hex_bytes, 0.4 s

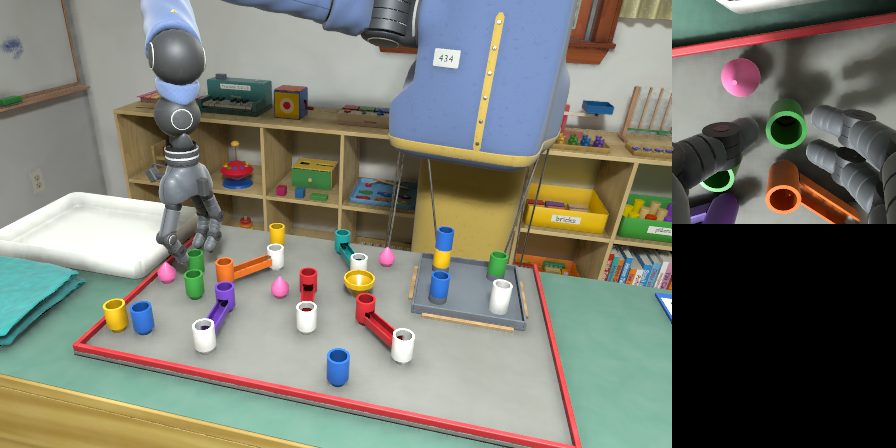R -270 474 836, 0 100 0, 43 0 90, 39, tips 0 -31 176, 15 30 178, -15 30 178. Base. Camera 548, 1 44 90, 100 -3 0

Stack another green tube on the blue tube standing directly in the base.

7FD7FE8B5800800800D418008558098007A08098007AF809800800800
